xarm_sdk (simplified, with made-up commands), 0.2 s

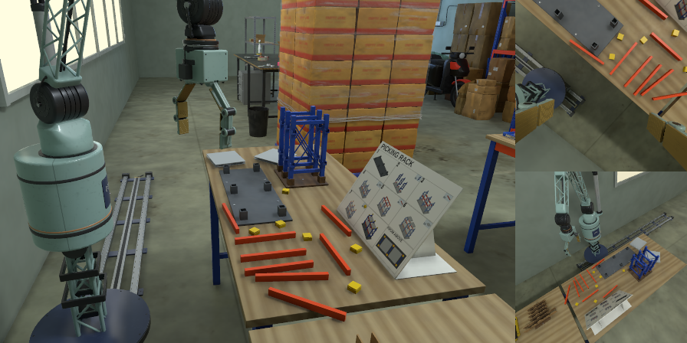R 451 -466 350, -2 -2 -100, 47 -88 0, 176. Base. Camera 294 -1469 658, 28 89 -37, 96 -29 1
arm.set_servo_cartesian([450.6, -465.9, 350.1, 179.7, 1.5, 27.9])
arm.set_gripper_position(850)
base.move(0.0, 0.0, 0.0)

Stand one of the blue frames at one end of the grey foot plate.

arm.set_servo_cartesian([495.4, -432.2, 349.1, 180.2, 0.0, 32.9])
base.move(0.1, 0.3, 0.0)
